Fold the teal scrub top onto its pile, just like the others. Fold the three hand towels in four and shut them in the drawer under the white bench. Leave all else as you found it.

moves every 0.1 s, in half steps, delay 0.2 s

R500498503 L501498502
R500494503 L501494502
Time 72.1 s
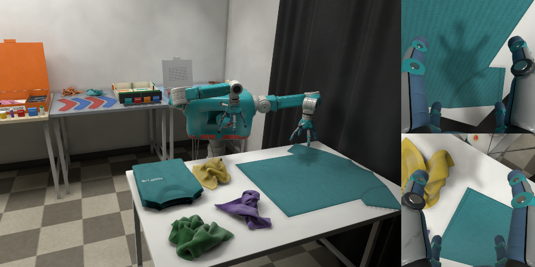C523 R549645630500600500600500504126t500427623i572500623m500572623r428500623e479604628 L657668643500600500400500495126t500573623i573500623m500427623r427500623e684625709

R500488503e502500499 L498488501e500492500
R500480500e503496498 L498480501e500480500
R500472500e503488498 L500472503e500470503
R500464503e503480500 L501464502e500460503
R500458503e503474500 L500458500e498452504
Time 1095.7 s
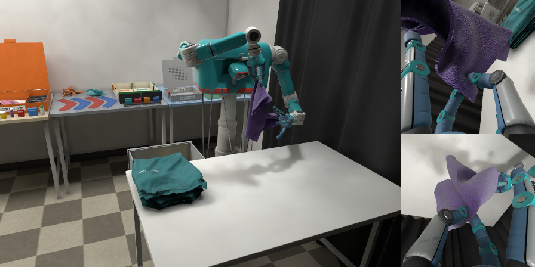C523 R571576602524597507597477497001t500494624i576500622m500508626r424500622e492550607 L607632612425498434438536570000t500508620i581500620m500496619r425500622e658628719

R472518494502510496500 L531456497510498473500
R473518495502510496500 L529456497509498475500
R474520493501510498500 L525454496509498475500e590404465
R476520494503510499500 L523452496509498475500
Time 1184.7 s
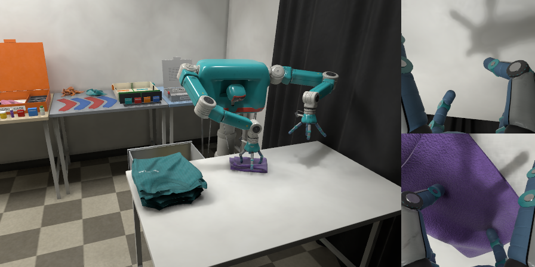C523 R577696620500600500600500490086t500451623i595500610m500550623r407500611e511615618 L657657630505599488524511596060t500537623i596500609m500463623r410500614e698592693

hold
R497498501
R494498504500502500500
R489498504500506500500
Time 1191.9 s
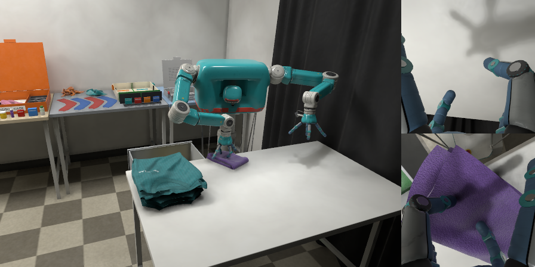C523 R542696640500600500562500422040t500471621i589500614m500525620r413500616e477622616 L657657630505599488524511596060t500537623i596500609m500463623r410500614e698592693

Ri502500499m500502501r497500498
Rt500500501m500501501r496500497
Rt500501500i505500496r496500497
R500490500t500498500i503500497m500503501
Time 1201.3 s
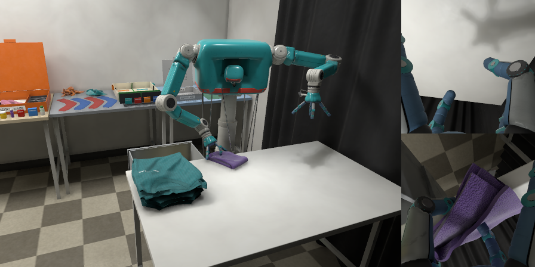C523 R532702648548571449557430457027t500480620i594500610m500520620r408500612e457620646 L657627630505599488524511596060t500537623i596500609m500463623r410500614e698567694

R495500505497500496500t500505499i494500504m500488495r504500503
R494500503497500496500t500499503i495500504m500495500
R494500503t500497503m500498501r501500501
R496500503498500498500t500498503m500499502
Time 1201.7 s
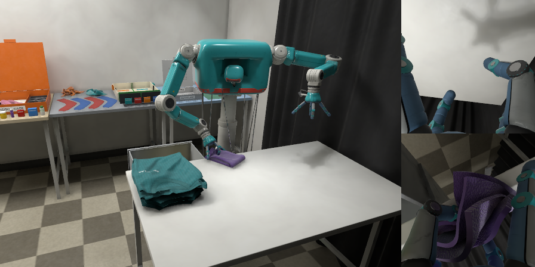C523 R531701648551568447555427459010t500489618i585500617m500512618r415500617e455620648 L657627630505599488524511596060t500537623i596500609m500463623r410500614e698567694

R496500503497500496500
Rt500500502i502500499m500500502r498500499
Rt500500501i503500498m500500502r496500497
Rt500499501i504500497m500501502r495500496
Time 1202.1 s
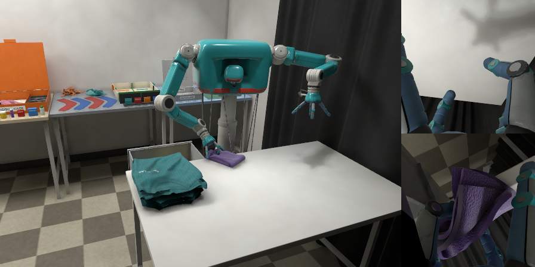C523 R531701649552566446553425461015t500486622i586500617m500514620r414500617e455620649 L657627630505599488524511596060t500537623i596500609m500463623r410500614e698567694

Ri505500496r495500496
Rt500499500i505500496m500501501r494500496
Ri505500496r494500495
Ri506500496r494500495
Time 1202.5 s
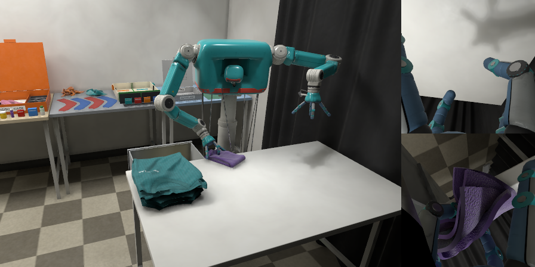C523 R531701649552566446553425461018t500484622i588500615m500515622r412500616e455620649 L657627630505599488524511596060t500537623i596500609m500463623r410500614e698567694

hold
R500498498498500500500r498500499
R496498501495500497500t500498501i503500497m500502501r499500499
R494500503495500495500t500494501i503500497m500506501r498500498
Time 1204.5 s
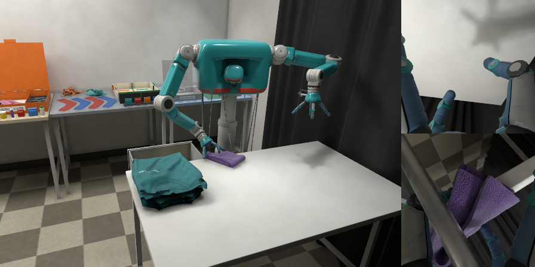C523 R529702651557558442548419466062t500462623i596500608m500538623r404500609e453622653 L657627630505599488524511596060t500537623i596500609m500463623r410500614e698567694

hold
Rm500501500
R500498500t500498500m500503500
R502498498500500502500t500496500m500504500
R504500497t500495500m500505500
hold
R502498498502500502500t500495500m500505500
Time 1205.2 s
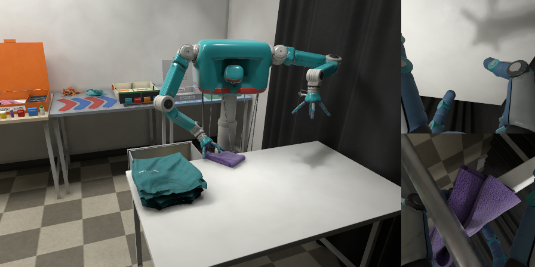C523 R529703650557559442549419466069t500459623i596500608m500541623r404500609e454622653 L657627630505599488524511596060t500537623i596500609m500463623r410500614e698567694

R502498498
R504498497t500495500m500506500
R504498499500500502500m500504500
R502498498t500495500m500506500
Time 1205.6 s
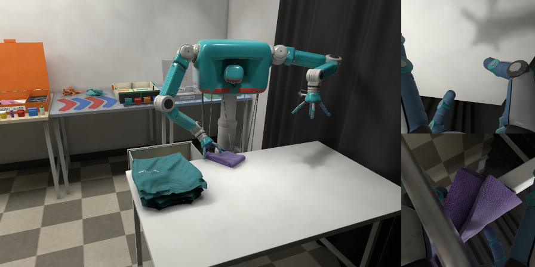C523 R529703650556560443549420465078t500454623i596500608m500546623r404500609e454622652 L657627630505599488524511596060t500537623i596500609m500463623r410500614e698567694

R504498497t500496500
R505498495e509500492
R509498492500500498500
R509500492497500496500
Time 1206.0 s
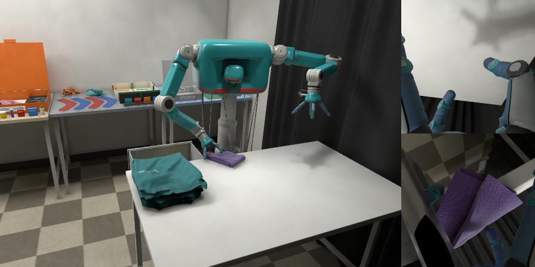C523 R530703649556560443550421465088t500449623i596500608m500551623r404500609e455622652 L657627630505599488524511596060t500537623i596500609m500463623r410500614e698567694

R509500492
R509498494498500498500
R509498492497500496500t500501500m500499500
R505498495t500506500i500500501m500493500r501500501
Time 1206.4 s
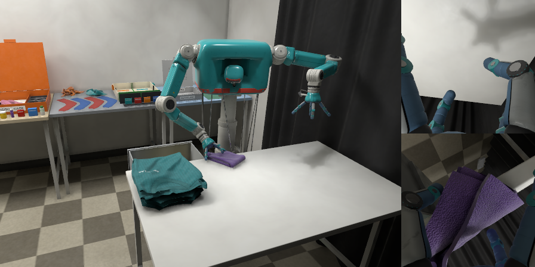C523 R532703647557558442548419466089t500449623i596500608m500551623r404500609e456623651 L657627630505599488524511596060t500537623i596500609m500463623r410500614e698567694

R500496500t500504500m500497500r499500500
R498492502t500505500m500493500r500500501
R496494503498500500500t500512499i495500504m500482498r504500503
R496494503t500502500i500500499m500497500r501500500
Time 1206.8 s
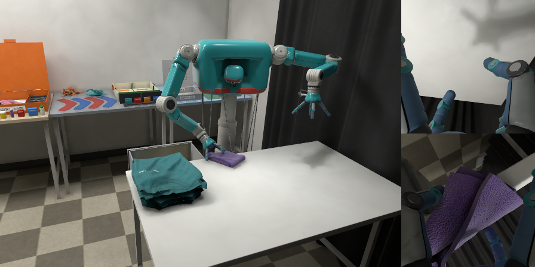C523 R533703647558557442547418467081t500453623i596500609m500547623r403500608e456623651 L657627630505599488524511596060t500537623i596500609m500463623r410500614e698567694

R499494504500500498500t500501500i501500499m500499500r499500499
R498494502500500498500t500499500
R498494502t500501500m500499500
R498494502498500498500t500505499i499500501m500492499r501500501
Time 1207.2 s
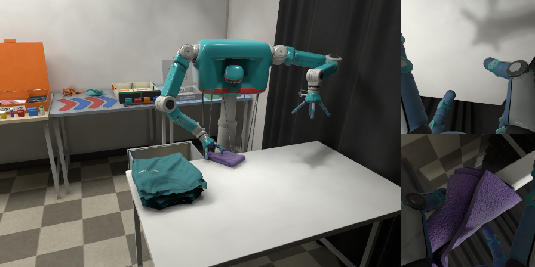C523 R532702647558556441547418467070t500457623i596500608m500541623r404500609e456623652 L657627630505599488524511596060t500537623i596500609m500463623r410500614e698567694

R499494504t500503500i500500501m500497500r499500500
R497494505t500505499m500493499r500500501
R496494503t500513498i496500504m500484497r504500504
R498494502t500501500i499500500m500498500r501500500
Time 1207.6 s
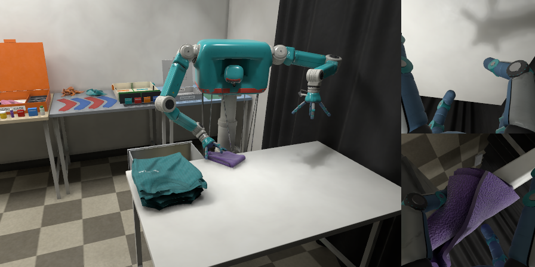C523 R532701648559555441546417468062t500461623i596500608m500537623r403500608e455623652 L657627630505599488524511596060t500537623i596500609m500463623r410500614e698567694

R498494502t500508499i499500500m500490498r502500501
Rt500499501i503500497m500505502r498500498
R498494502t500502501i503500498m500502502
R498494502t500501500i501500499m500498500r498500499
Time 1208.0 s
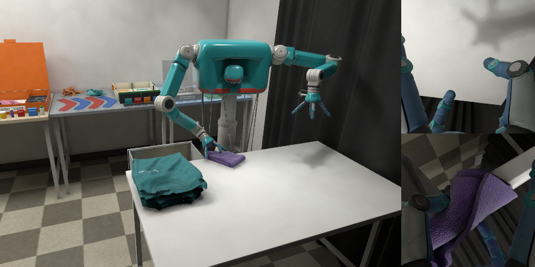C523 R532700648559555441546417468045t500469622i594500610m500528621r406500610e454622652 L657627630505599488524511596060t500537623i596500609m500463623r410500614e698567694

R498494502t500501501i501500500m500501501r499500499
Rm500501500
hold
Rr498500498
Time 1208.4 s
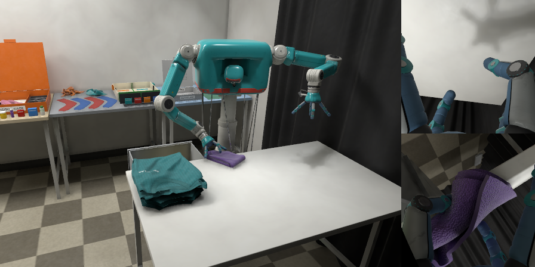C523 R531700648559555441546417468047t500469623i596500608m500530623r405500610e454622652 L657627630505599488524511596060t500537623i596500609m500463623r410500614e698567694

hold
Rr497500497
Rt500498499m500502500r497500497
R500502502496500499500r497500497
R501504504491502495500t500496500m500504500
R501504506491502495500t500497500
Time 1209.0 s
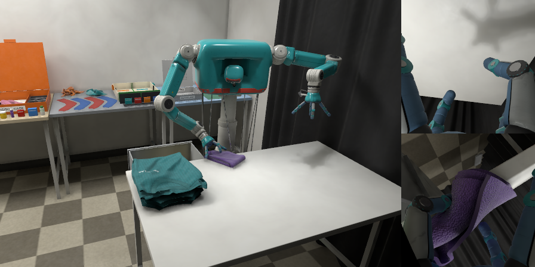C523 R531700648559554440546417469051t500468623i597500608m500532623r406500611e454622652 L657627630505599488524511596060t500537623i596500609m500463623r410500614e698567694

R501502506491502495500t500496500m500504500
R501502504491504495500m500503500
R501504504493504497500t500496500m500505500e512510510
R501504504493502497500t500497500
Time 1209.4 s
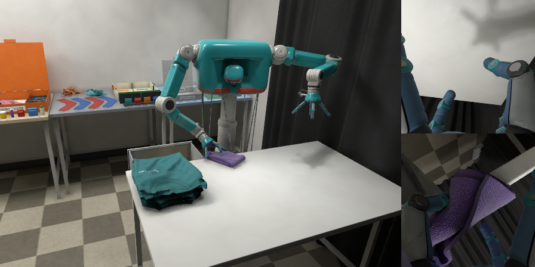C523 R532701649559548436542413474059t500463623i597500608m500536623r406500611e456625656 L657627630505599488524511596060t500537623i596500609m500463623r410500614e698567694

R501504504491502497500t500496500m500504500
R497502509493504497500
R496502511494504499500t500496500m500504500
R498502511494504499500
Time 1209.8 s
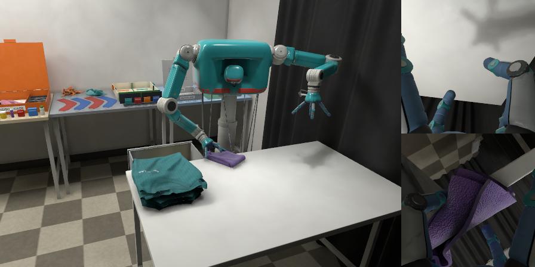C523 R531702650559544432540411478068t500459623i597500608m500540623r406500611e458627659 L657627630505599488524511596060t500537623i596500609m500463623r410500614e698567694

R498504511494504499500t500497500m500504500
R496502511494504499500
R496502511494504501500t500497500m500504500
R496502511494504501500
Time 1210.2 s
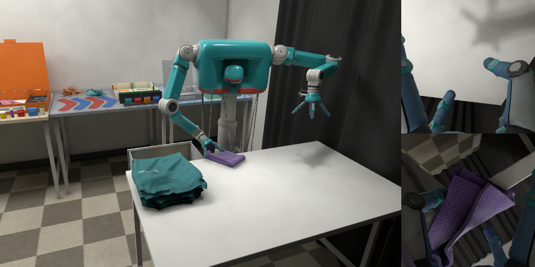C523 R531703652557540428539410481074t500456623i597500608m500544623r406500611e459629663 L657627630505599488524511596060t500537623i596500609m500463623r410500614e698567694

R496502511496504499500t500497500
R496502511495504497500
R494502511493504497500t500498500m500502500
R494502513493504497500
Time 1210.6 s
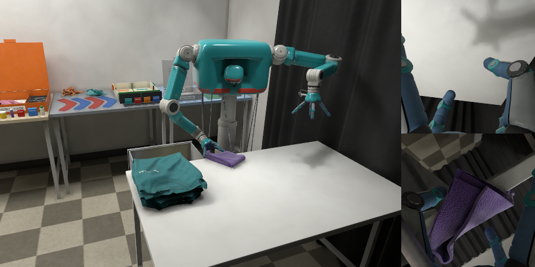C523 R530704654555537425538409483080t500453623i597500608m500547623r406500611e460631667 L657627630505599488524511596060t500537623i596500609m500463623r410500614e698567694

R494500513493502497500t500498500m500502500
R492502515493502497500
R494502513493504497500
R497500507m500501500
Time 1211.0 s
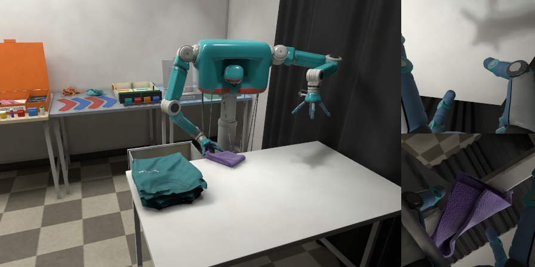C523 R528704657555532422535407487084t500451623i597500608m500548623r406500611e461632671 L657627630505599488524511596060t500537623i596500609m500463623r410500614e698567694

R498498502498500498500
hold
hold
hold
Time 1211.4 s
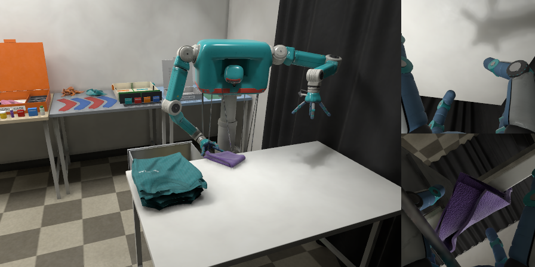C523 R528705658554529421534407489085t500451623i597500608m500549623r406500611e462633673 L657627630505599488524511596060t500537623i596500609m500463623r410500614e698567694

R497492505505500503500t500501500m500499500r498500498
R493486507509500505500r497500497
R491478510513500508500
R490472510518500511500t500504500m500496500r497500498e465480471
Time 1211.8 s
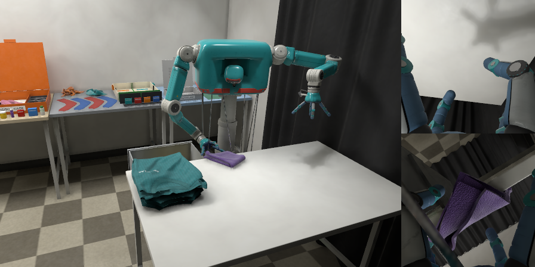C523 R527704658554533422536408486084t500451623i597500608m500548623r406500611e460632671 L657627630505599488524511596060t500537623i596500609m500463623r410500614e698567694

R491464508524500512500i499500501m500494500r498500498e463476464
R496458501527500514500t500512499i496500504m500481498r500500499
R501454494527500514500t500504500i499500500m500495500r499500499
R504454489527500514500t500499500i500500499m500502500
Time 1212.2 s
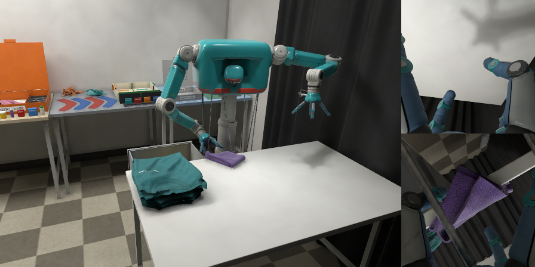C523 R525696660549553431545417468066t500459623i595500610m500538623r406500610e452627664 L657627630505599488524511596060t500537623i596500609m500463623r410500614e698567694

R508454485527498514500i502500498m500508501
R507458481527498514500t500502500m500501500
R509468478527498516500i501500500e501472447
R510476478527498516500e513474445
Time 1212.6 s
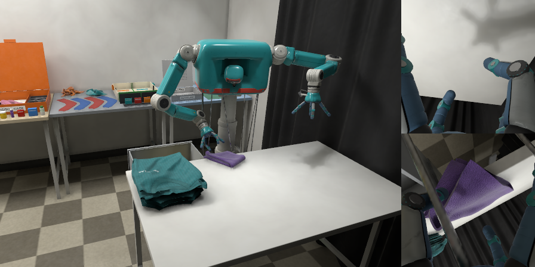C523 R526688657544568442552428455072t500457623i596500608m500542623r404500609e447620655 L657627630505599488524511596060t500537623i596500609m500463623r410500614e698567694

R514482475525498516500
R520484474525498518500
R526486471527496518500
R527490469527496518500
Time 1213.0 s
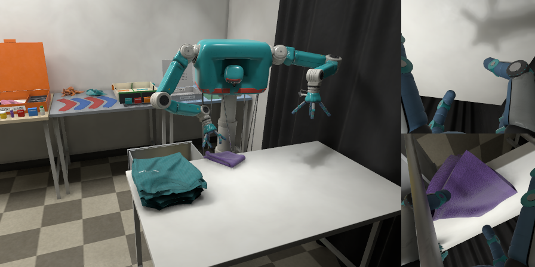C523 R530685652535583457561445443066t500461623i596500609m500540623r404500609e451615644 L657627630505599488524511596060t500537623i596500609m500463623r410500614e698567694

R531492468525496518500
R531494468526496520500t500497500m500503500
R531496468526498520500
R529500469524498520500e559470455
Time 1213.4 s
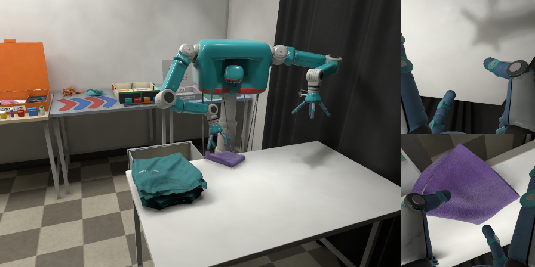C523 R536683645524594475569465436067t500460623i596500609m500540623r404500609e460609632 L657627630505599488524511596060t500537623i596500609m500463623r410500614e698567694

R529508469522498523500
R529514469520498521500
R526516473517498517500
R521514478515500516500
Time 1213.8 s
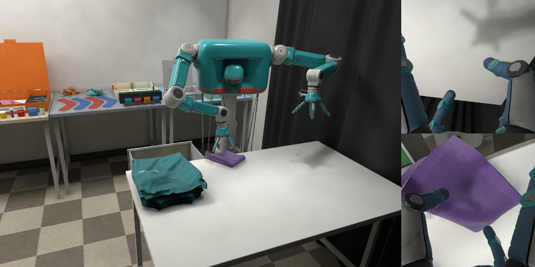C523 R542685639509599491574487434071t500458623i596500609m500542623r404500609e474604625 L657627630505599488524511596060t500537623i596500609m500463623r410500614e698567694

R516512485510500512500
R510508490505500507500
R505510495503500504500
R502514500
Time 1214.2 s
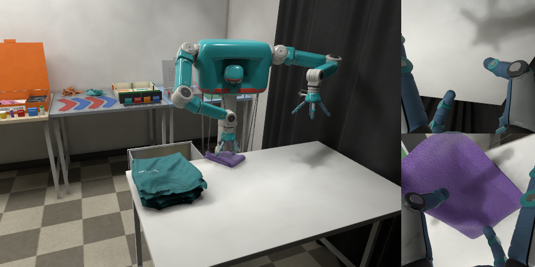C523 R546688635501600500574499433071t500458623i596500609m500543623r404500609e481604624 L657627630505599488524511596060t500537623i596500609m500463623r410500614e698567694

R498516502
R498516502
R500514500
R500514500
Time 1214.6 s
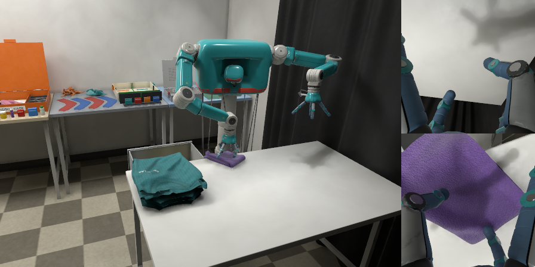C523 R546692635500600500574500433071t500458623i596500609m500543623r404500609e483606625 L657627630505599488524511596060t500537623i596500609m500463623r410500614e698567694

R500514500
R500514502
R500508502
Rt500496500m500503500
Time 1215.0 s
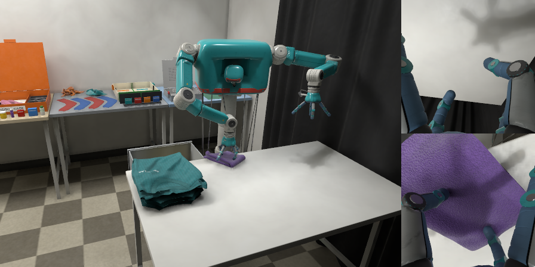C523 R546696635500600500574500433072t500458623i596500609m500543623r404500609e483607626 L657627630505599488524511596060t500537623i596500609m500463623r410500614e698567694

R498498500m500504500
R498498498500504500500t500496500
R495498497500506500500t500497500m500504500
R495498495500508500500t500497501m500504501
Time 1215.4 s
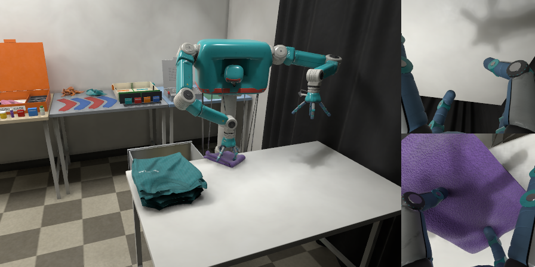C523 R546696634500600500573500432076t500455623i596500609m500544623r404500609e483608627 L657627630505599488524511596060t500537623i596500609m500463623r410500614e698567694

R495498493500510500500
R493498493500510500500
R493498493500510500500m500502500
R493498493500512500500t500502500m500496500
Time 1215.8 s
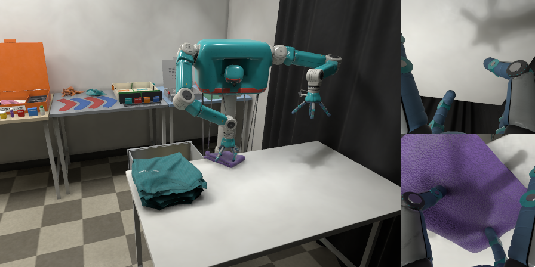C523 R545696633500600500568500427081t500453624i596500609m500547624r404500609e482608627 L657627630505599488524511596060t500537623i596500609m500463623r410500614e698567694

R492500491500512500500t500508499i498500502m500488499r503500503
R493500493500512500500t500513498i495500504m500481497r505500504
R493498493500510500500t500512498i493500505m500484497r505500504
R493498493500510500500t500509499i494500505m500490498r505500504e495496497
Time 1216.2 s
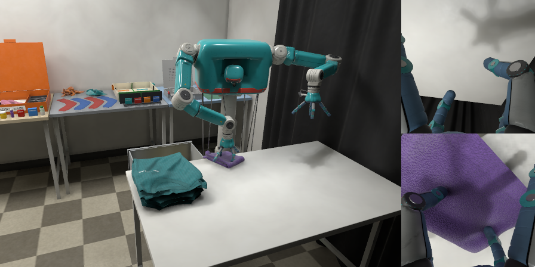C523 R543696631500600500562500421060t500461623i593500611m500535622r407500611e480608627 L657627630505599488524511596060t500537623i596500609m500463623r410500614e698567694

R495498493500512500500t500506500i495500504m500495500r505500504
R495498493500512500500i494500504m500499501r505500504
R493498493500510500500i499500501
R492498491500510500500i502500499r499500499
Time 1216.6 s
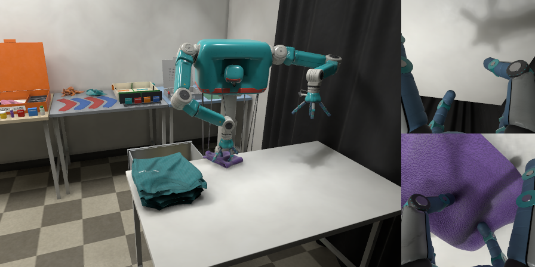C523 R542696630500600500556500417047t500468622i588500616m500529621r412500615e479608627 L657627630505599488524511596060t500537623i596500609m500463623r410500614e698567694

R492498491500512500500i503500498r496500497
R493498493498512500500i504500496m500501501r495500496
R495498495498510500500t500500501i505500496
R495498495500508500500m500501501r497500498
